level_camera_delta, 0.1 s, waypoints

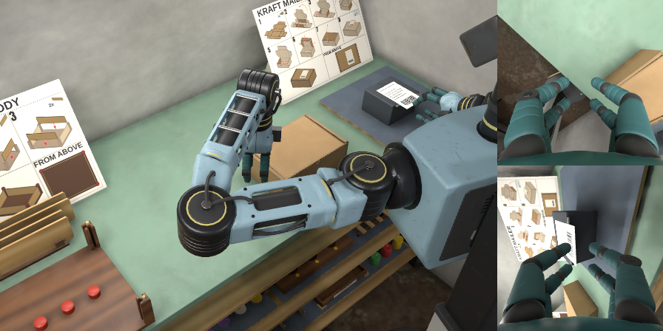R 492 914 1207, -53 50 69, 30 87 -40, 24, tips 19 -20 131, 19 20 131, -19 20 131, -19 -20 131. L 18 812 846, 0 100 0, 9 0 100, 30, tips 19 23 131, 19 -23 131, -19 -23 131, -19 23 131. Base. Camera 1808, 0 69 73, 100 0 0

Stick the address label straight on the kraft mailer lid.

R495503513500500500499i500500500m500501500r500499500 L500500500500499500499t500500500i500500500m500500500r500500500 B500500500
